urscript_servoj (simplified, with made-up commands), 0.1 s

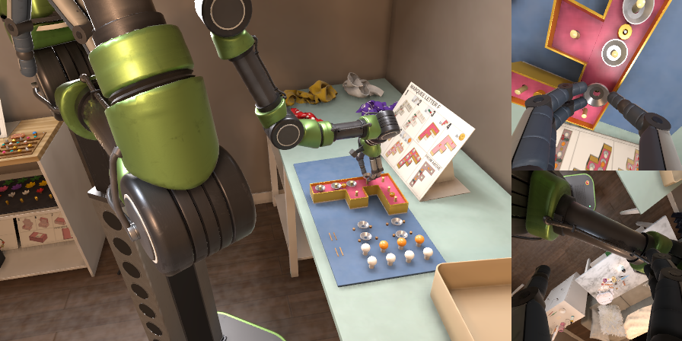R joints 29 79 128 20 115 -14, 234 -342 1600, 0 0 -100, 100 0 0, 126, tips 0 -75 146, 12 74 147, -12 74 147. L joints 43 14 71 -38 -91 -80, 375 576 884, 2 -2 -100, -78 62 -3, 26, tips 0 23 145, 12 -21 146, -12 -20 147. Torso joints 791. Base. Camera 624 -626 1736, -42 71 -56, 89 45 -9
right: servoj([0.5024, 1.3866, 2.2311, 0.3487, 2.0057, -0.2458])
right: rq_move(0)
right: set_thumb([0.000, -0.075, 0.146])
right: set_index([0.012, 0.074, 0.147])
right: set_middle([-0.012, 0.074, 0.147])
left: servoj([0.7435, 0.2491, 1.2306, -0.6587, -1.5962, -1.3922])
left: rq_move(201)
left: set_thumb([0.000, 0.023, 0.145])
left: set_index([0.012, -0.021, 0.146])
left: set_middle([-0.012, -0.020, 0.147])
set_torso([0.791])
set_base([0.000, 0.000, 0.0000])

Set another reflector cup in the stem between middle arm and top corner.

left: servoj([0.7439, 0.2551, 1.1889, -0.6585, -1.5676, -1.3699])
left: rq_move(231)
left: set_thumb([0.000, 0.014, 0.142])
left: set_index([0.012, -0.013, 0.144])
left: set_middle([-0.012, -0.011, 0.144])
set_base([0.000, 0.000, 0.0003])
